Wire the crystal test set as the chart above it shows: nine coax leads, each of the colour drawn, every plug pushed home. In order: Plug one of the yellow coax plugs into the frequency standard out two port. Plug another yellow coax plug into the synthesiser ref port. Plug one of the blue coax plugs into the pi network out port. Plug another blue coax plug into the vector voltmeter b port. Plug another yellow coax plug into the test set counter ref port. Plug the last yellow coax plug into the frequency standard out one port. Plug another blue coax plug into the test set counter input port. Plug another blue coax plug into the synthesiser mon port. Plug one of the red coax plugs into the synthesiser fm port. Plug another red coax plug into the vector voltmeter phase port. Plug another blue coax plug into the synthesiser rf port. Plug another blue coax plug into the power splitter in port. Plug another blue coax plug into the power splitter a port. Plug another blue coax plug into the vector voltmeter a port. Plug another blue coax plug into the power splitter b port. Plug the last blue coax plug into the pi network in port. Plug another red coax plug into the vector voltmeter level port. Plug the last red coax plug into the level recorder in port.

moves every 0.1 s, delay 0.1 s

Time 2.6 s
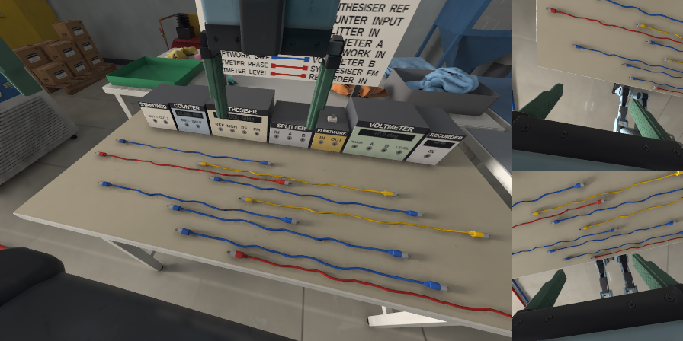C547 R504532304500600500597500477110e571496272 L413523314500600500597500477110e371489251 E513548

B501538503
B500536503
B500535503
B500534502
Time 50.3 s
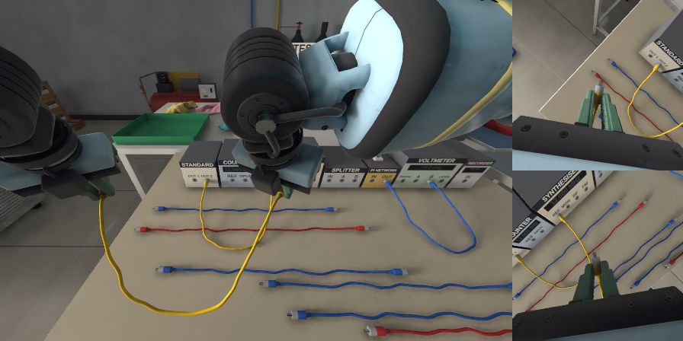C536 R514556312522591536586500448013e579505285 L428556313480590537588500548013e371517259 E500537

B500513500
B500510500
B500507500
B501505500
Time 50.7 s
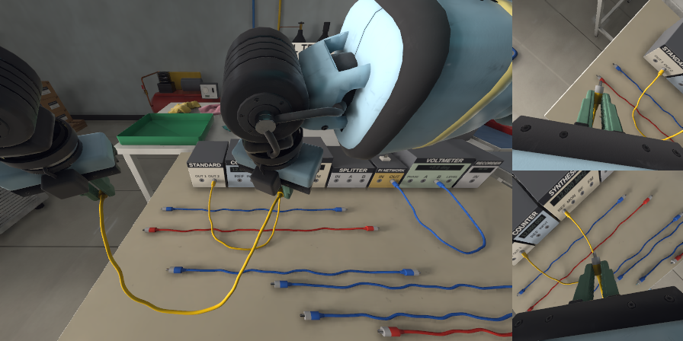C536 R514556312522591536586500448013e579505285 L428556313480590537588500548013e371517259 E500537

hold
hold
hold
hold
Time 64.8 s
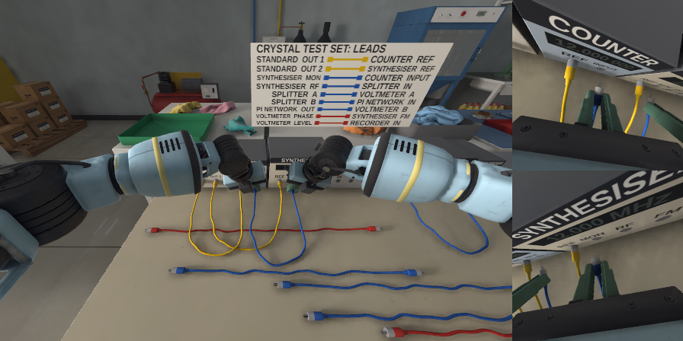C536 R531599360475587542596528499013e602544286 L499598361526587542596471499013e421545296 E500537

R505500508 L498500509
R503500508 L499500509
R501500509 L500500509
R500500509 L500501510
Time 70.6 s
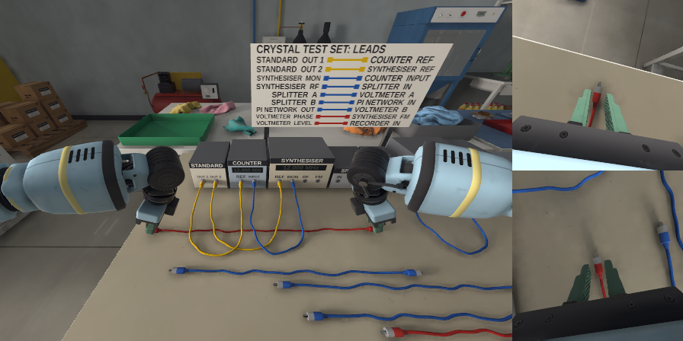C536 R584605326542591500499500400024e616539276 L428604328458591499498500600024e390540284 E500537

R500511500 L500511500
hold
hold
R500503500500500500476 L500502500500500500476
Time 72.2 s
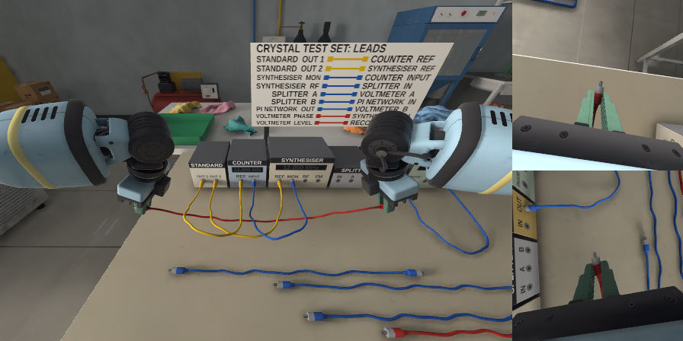C536 R582580325542591506513500401013e617529273 L430580327458591505511500599013e390526281 E500537

R489459480500486499500e503472486 L516459479499515501500e500471489
R486466476500484500500e505480486 L519466475500516500500e499479490
R485472474499483500500 L521472473500517500500
R485475474499483500500 L522475473499517500500
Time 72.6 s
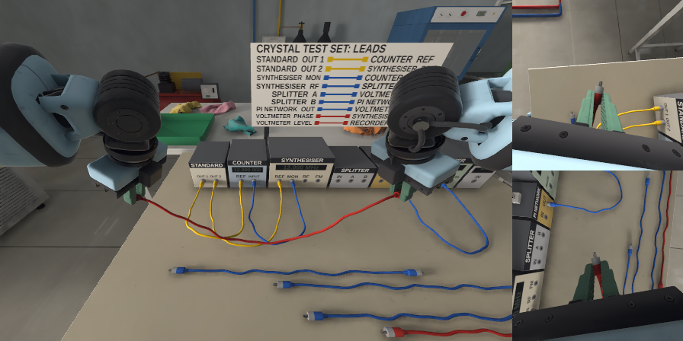C536 R577563317540590515535501406013e619516267 L437563317460590515534500594013e390513276 E500537

R488479477499484500500 L525479476499517500500
R490482481500484500500 L528482481500517500500
R494487486500484500500 L532487486499518500500
R498490491500483500500 L536491490499518500500e520488506
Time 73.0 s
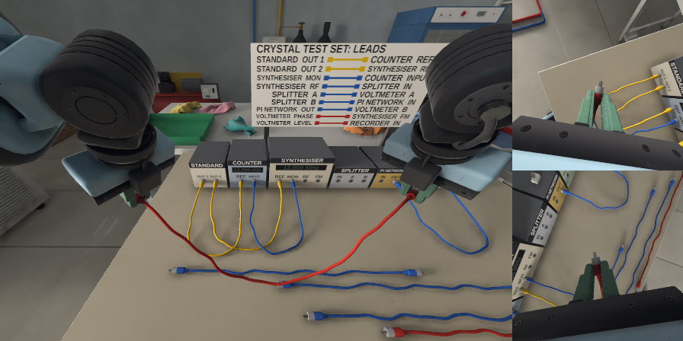C536 R572555307535590525557500418013e621512263 L448555308465590525558500582013e393507275 E500537

R502494496499483500500 L540495495500517500500
R504497499499484500500 L542497498500517499500
R505498500500484500500 L542499500500517499500
R505498500500484500500 L540499501500517500500
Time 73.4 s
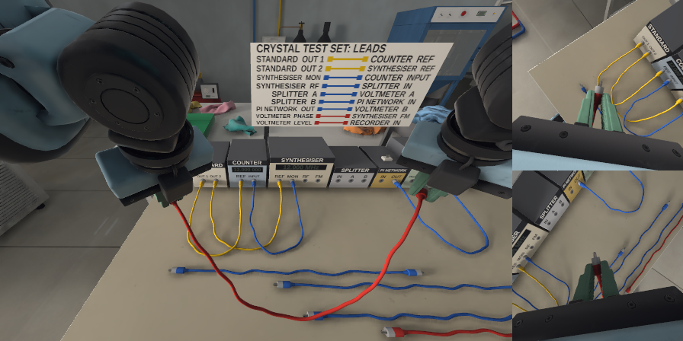C536 R572552305528591532576499435013e626514258 L466552305473590533577500563013e403503279 E500537

R504499500500487500500 L532499500500513500500
R503499500500492501500 L522499500500509499500e514497504
R501500500500496500500 L511500500500505499500e507497501
R500500500
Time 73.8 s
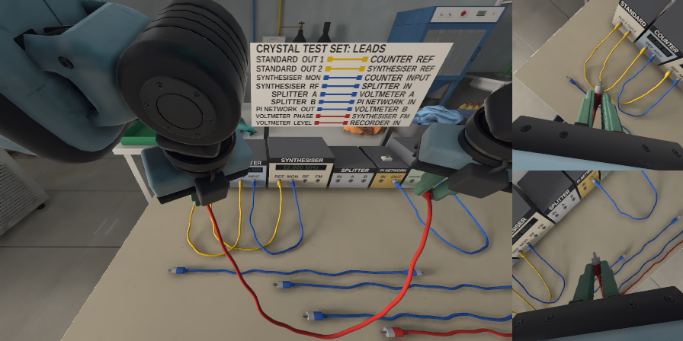C536 R574552305522591536586500449013e630517254 L478552305479590537587500549013e413502282 E500537

hold
hold
hold
hold
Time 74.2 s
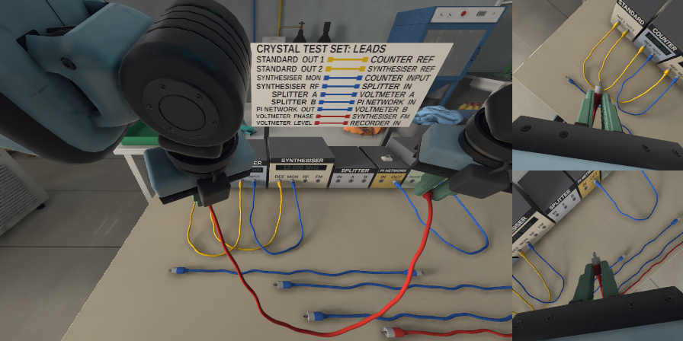C536 R574552305522590536586500449013e630517253 L478552305480591537588500548013e413502282 E500537

hold
B500497500
B499492500
B499488500
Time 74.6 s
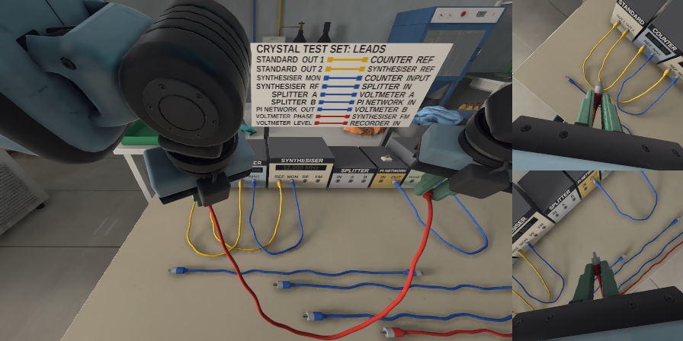C536 R574552305522590536586499449013e630517253 L478552305480591537588500548013e413502282 E500537

B499484500
B498480500
B498476500
B498472500
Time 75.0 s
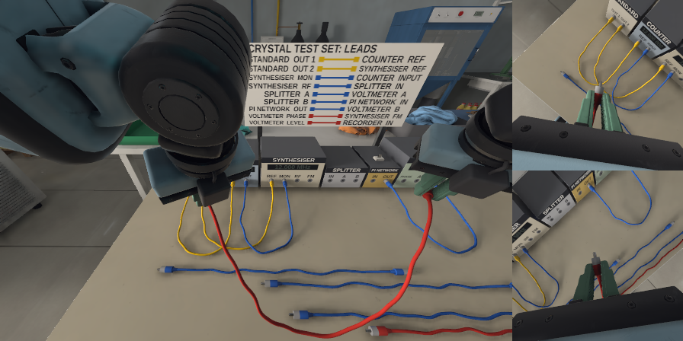C536 R574552305522590536586499449013e629517253 L478552305480591537588500548013e412502282 E500537

B498469500
B497467500
B497466500
B497464500
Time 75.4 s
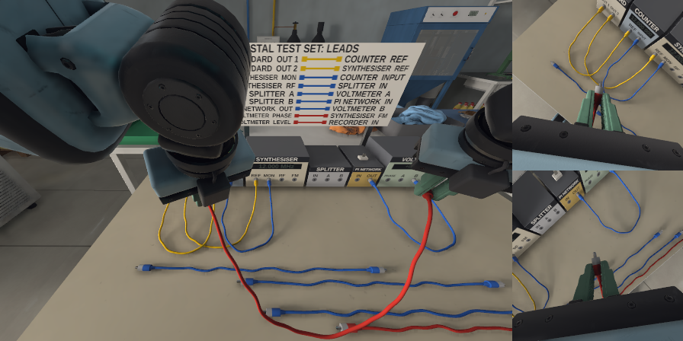C536 R574552305522590536586499449013e628517253 L478552305480591537588500548013e411502282 E500537

B497463500
B497463500
B497463500
B497463500
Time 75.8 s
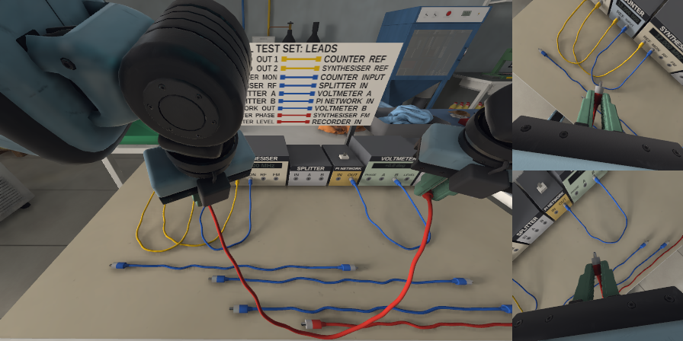C536 R574552305522590536586500449013e628517254 L478552305480591537588500548013e411502283 E500537

B497465501
B497467501
B497469500
B498472500
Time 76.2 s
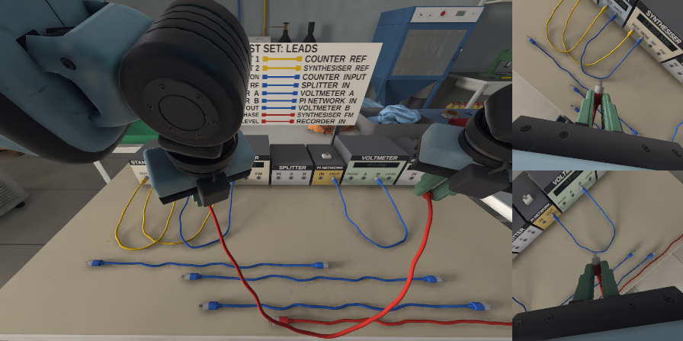C536 R574552305522590536586500449013e628517254 L478552305480591537588500548013e411502283 E500537

B498475500
B498479500
B498483500
B499487500
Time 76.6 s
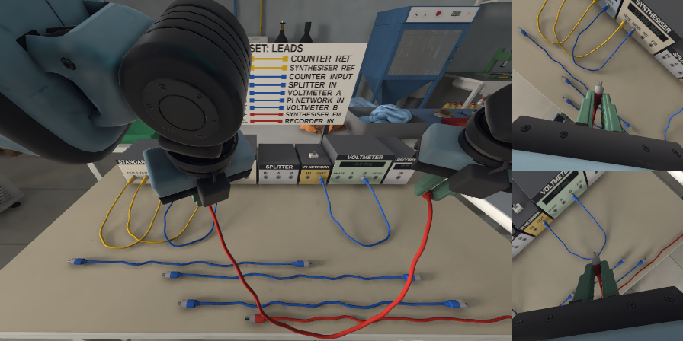C536 R574552305522591536586500449013e629517253 L478552305479590537588500548013e412502282 E500537

B500492500
B500496500
L499500501
hold
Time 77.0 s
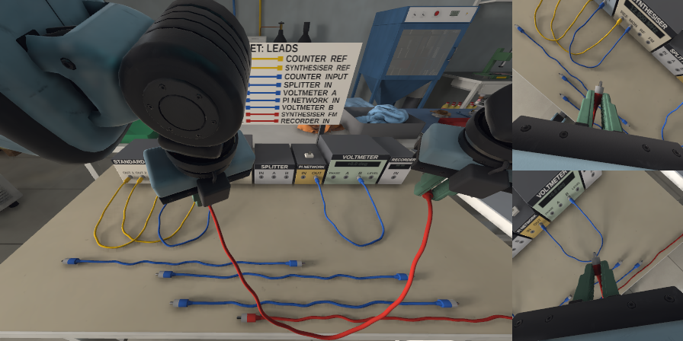C536 R574552305522591536586500449013e630517253 L478552305479591537588500548013e413502282 E500537

hold
hold
R500501511500497501500 L501501511500503499500
R500502524501495501500 L502502524501505499500
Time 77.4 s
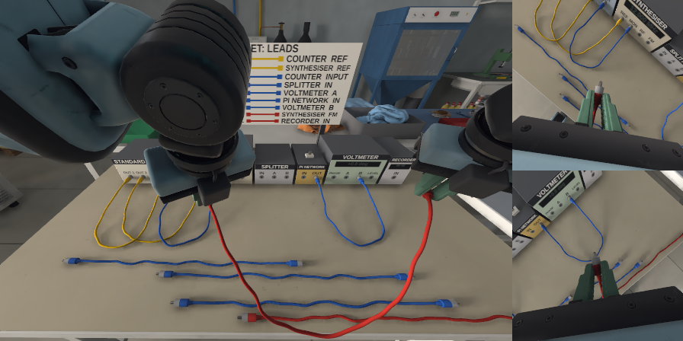C536 R574552306522590537586500450013e630517253 L479552306480591537588500548013e413502282 E500537

R499504538501492502500 L503504539501508498500
R499505548501489503500 L504505550501511497500
R499507552502488503500e493506513 L505506555502512497500e498515507
R499508553502487503500e491505514 L505507555502512497500e501514507
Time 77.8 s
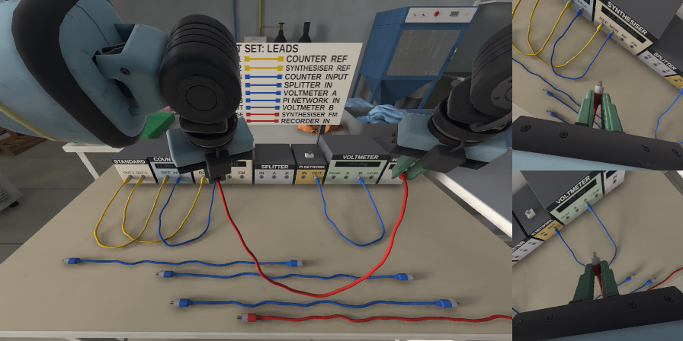C536 R574554323513591540592503462013e628520258 L480554324488591540593496536013e412507285 E500537

R500511552502487503500e490507516 L505510553502513497500e503518509
R499516551501488503500e489510518 L505515553501513496500e504521510
R499523550501489503500e488512519 L505521551501512496500e507522510
R499529547501489503500 L505527548501511497500e509523510
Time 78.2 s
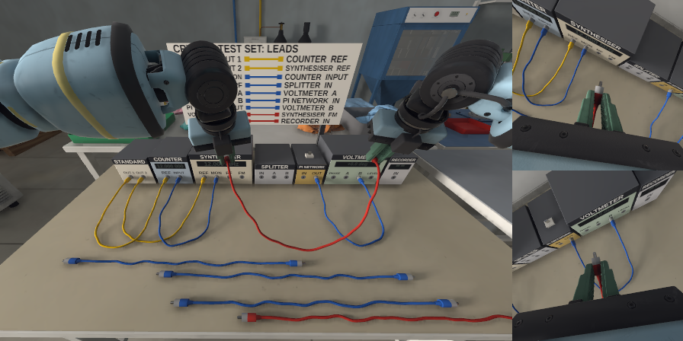C536 R574560346502591542597508479013e624523265 L482559347500591542598491518013e413515289 E500537

R498537539501490503500 L505535541501510497500
R496543531501491503500 L506541532501509497500
R495548519501492502500 L507548519501507498500
R494549509501494502500 L507549509501506498500
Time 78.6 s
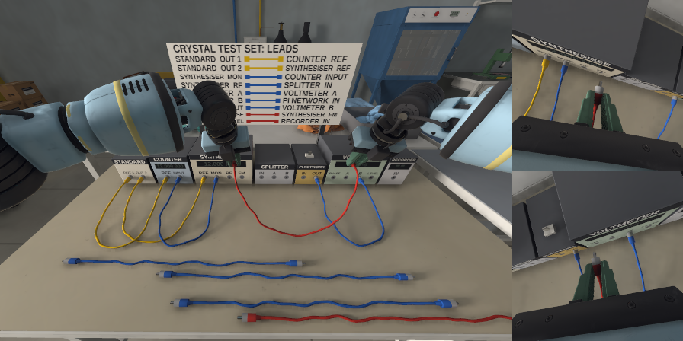C536 R573577361492590542599512493013e619530273 L484576363510590542599488504013e418527293 E500537

R494544504501496501500 L507544503e502521503
R494536502 L505535502500502499500
R495528502500499501500 L505528502
R496523501 L504524501
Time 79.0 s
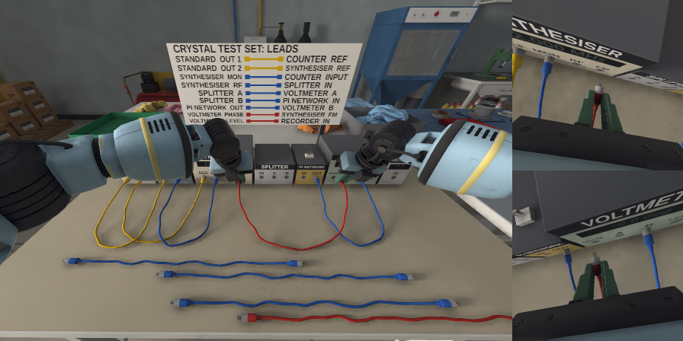C536 R571595363489590542599513499013e617539275 L487593365513590542599486499013e419537295 E500537

R498514501500500500500 L503513501
L501504500
hold
hold
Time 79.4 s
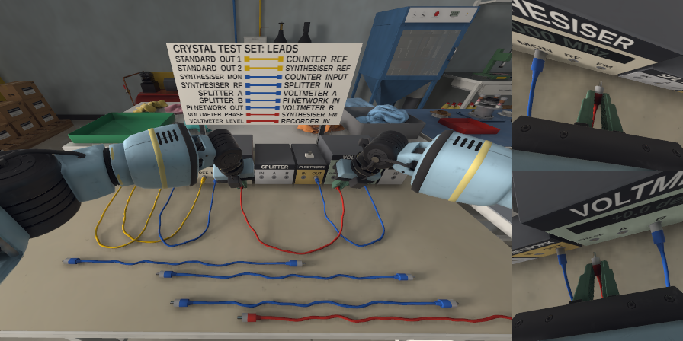C536 R570599364488590542599514499013e617542276 L488598366513590542599486499013e421540296 E500537

R501500503 L499500505
R503500507 L498501509
R503500509 L498501510500501500500
R502500509 L499501510
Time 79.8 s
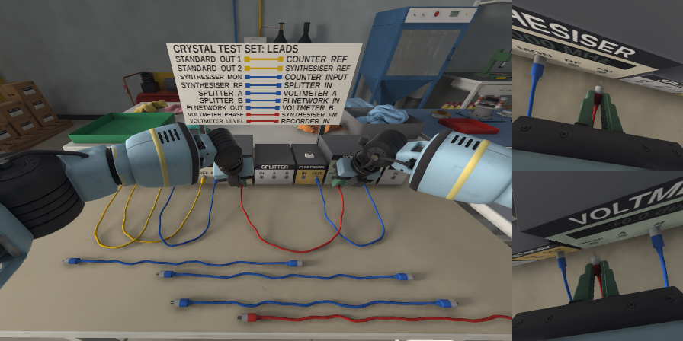C536 R571599366488590542599514499013e616542276 L487599368513590542599486499013e422541296 E500537

R501500509 L499500510
R500500509 L500500510
R500500510 L501500509
R500501510 L501501510
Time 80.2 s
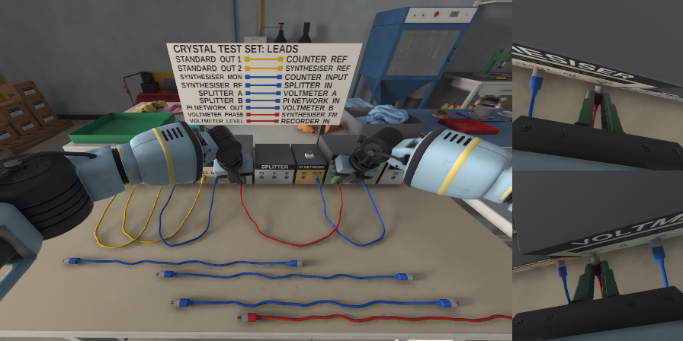C536 R571599370488590542599513499013e613543279 L487599372513590542599486498013e424542297 E500537

R500502512 L501502513
R500502514 L501502514
R500503512 L501503511
hold
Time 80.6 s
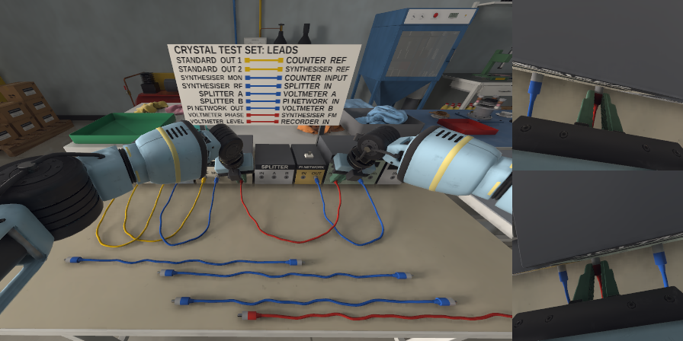C536 R571600373488590541599513499013e611544282 L487599375513591540599487499013e428543298 E500537

hold
R500501505 L501501506
R500500501502500500511e506495496 L500500501502500499511e494495500
R500500500 L500500500
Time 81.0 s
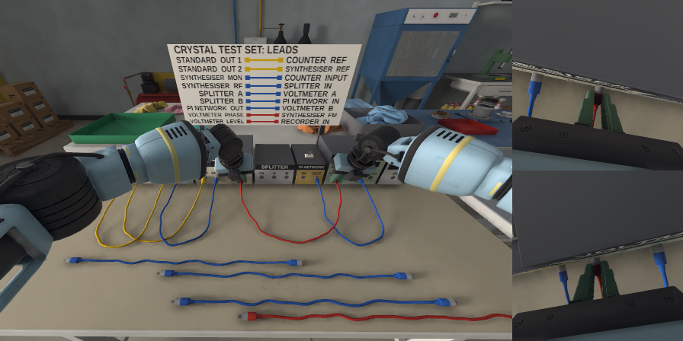C536 R571599372488590541599513499013e611543281 L487599374513590541599487499013e427543297 E500537

hold
hold
R501498498 L500498499
R502490495 L498490495
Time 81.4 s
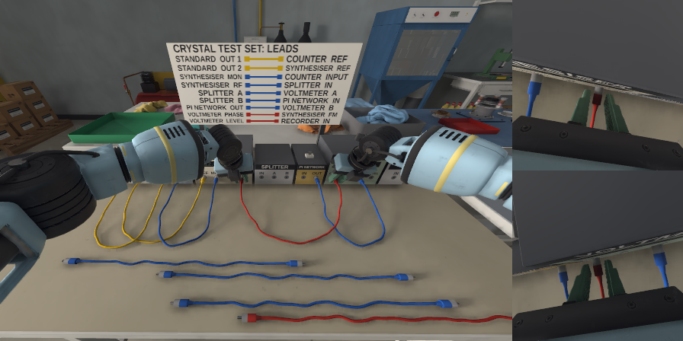C536 R571599371488590543599513499024e612542280 L487599373513590542599486499024e426542297 E500537

R501481491500501500500 L495481490
R496477484500505500500 L486478484500496501500
R490479478500509499500 L475480478500491502500
R483484474499513498500 L464484474500486502500e467481490
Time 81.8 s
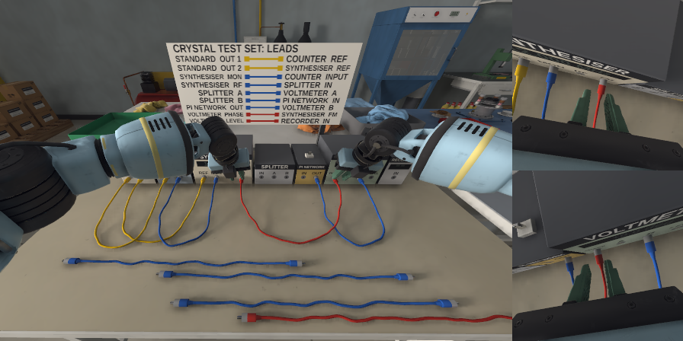C536 R570591366491590543599513494024e615539277 L483591368511590543599487503024e420538296 E500537

R479487472499516497500 L458488472499483502500e465482487
R477491471499518497500 L455491471499482503500e466487484
R477494472499519498500 L456494472499482503500e469490485
R477498473499519499500 L457498473499481502500e472492485
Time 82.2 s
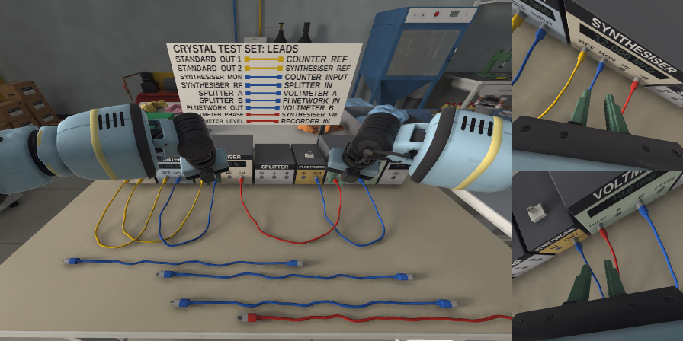C536 R561587354505590543595509470024e614533277 L465586356497590544596490527024e405531290 E500537

R478499474499519499500 L458500474499481502500
R479501474499519498500 L460501474498481502500
R480502475499519499500 L461503474498481502500
R480504475499519499500e480495511 L461504475499481501500
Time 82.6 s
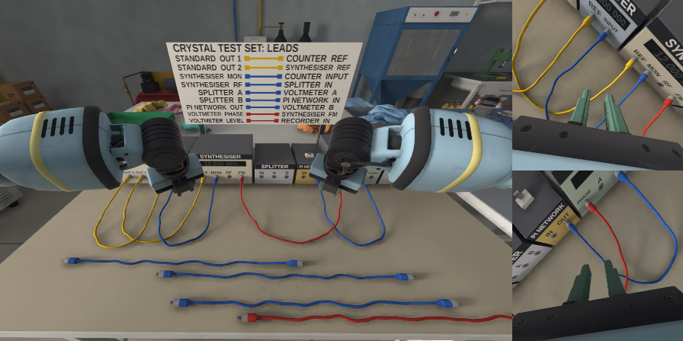C536 R552586342519590539583506444024e608530281 L447585344483590539584493553024e393528284 E500537

R480504475499519499500e477496512 L462504476499481501500
R480504475499519499500e478498511 L462504476498481501500
R480506476498519500500e476499511 L463505476498481501500
R481507476498519500500 L463506476499482501500
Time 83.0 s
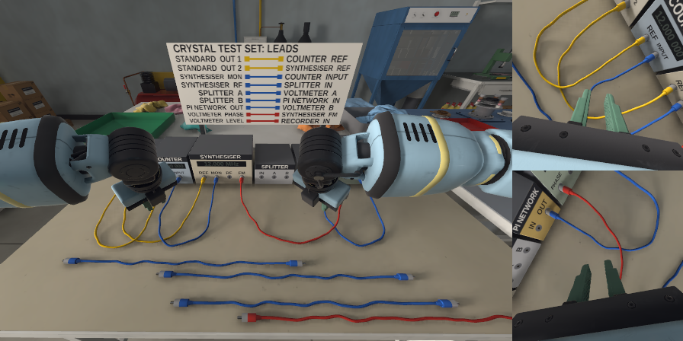C536 R543588331530590530563505423024e598529286 L430587334471591531566495575024e383529277 E500537

R481505476499519499500 L463505476499482501500
R480506475499518499500 L463506475498481501500
R480505476499518500500e474492506 L464505476498481501500e481503479
R481506476498519500500e474486504 L463505477499481501500e482502478
